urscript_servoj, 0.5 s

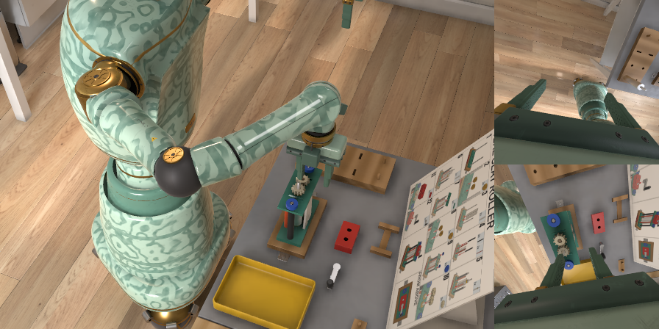R joints 112 38 -88 91 -125 122 -78, 551 -202 201, 1 -2 -100, 100 -1 1, 46. L joints 137 54 -107 101 153 -121 86, 489 296 270, 0 0 -100, 0 -100 0, 110. Torso joints 240. Base. Camera 769 -1088 1280, -25 61 -75, 93 37 -2
servoj([1.9621, 0.6612, -1.5363, 1.5835, -2.1818, 2.1280, -1.3592]) # right
rq_move(148) # right
servoj([2.3968, 0.9461, -1.8712, 1.7598, 2.6747, -2.1059, 1.5072]) # left
rq_move(0) # left
set_torso([0.240])
set_base([0.000, 0.000, 0.0000])

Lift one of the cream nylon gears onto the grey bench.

servoj([1.8717, 0.7424, -1.5228, 1.7585, -2.1968, 2.0662, -1.2342]) # right
servoj([2.3981, 0.9465, -1.8713, 1.7615, 2.6745, -2.1062, 1.5086]) # left
